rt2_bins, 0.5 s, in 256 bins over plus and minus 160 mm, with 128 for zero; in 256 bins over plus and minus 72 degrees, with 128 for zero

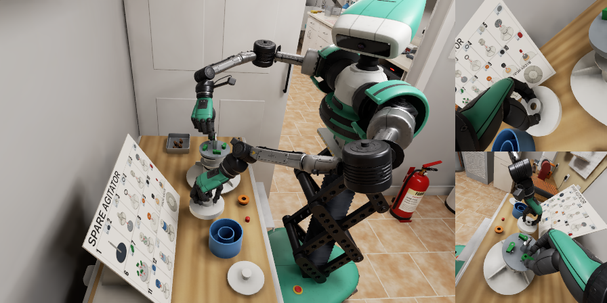R 521 -11 192, -21 6 -98, 25 97 0, 0, tips 15 36 125, 16 57 126, 7 45 64, -10 42 57, -22 41 52. L 540 216 87, 1 1 -100, -100 0 -1, 30, tips 15 -23 125, 24 -68 125, 6 -67 125, -10 -43 56, -22 -42 51. Base. Camera 571 923 751, -10 -83 -56, -99 8 6

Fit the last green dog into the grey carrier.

0 127 128 121 128 128 129 255 128 128 128 128 128 128 128 128 128 128 128 128 128 128 128 128 128 128 128 128 128 214 129 128 128 128 128 128 128 128 128 128 128 128 128 128 128 128 128 128
